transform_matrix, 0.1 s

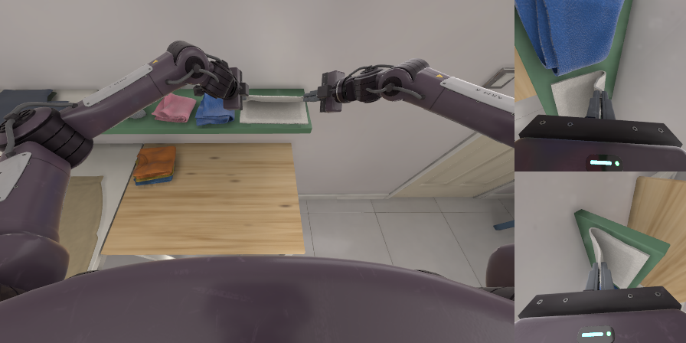R 683 -175 424, 58 54 -61, -72 0 -69, 3. L 692 49 424, 67 -23 -71, 73 0 69, 3. Base. Head 0 58. Camera 127 -1 842, 53 0 -85, 0 -100 0
right matrix: 0.375 -0.720 0.584 0.683 -0.842 0.000 0.540 -0.175 -0.389 -0.694 -0.606 0.424; gripper: 0.003
left matrix: 0.163 0.727 0.668 0.692 0.973 -0.005 -0.232 0.049 -0.165 0.687 -0.708 0.424; gripper: 0.003
base: 0.000 0.000 0.000
head: -0.001 1.013

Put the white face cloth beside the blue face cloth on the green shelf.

right matrix: 0.371 -0.730 0.574 0.670 -0.842 -0.003 0.540 -0.175 -0.392 -0.683 -0.616 0.411; gripper: 0.006
left matrix: 0.161 0.733 0.661 0.681 0.973 -0.005 -0.231 0.049 -0.166 0.680 -0.714 0.412; gripper: 0.000
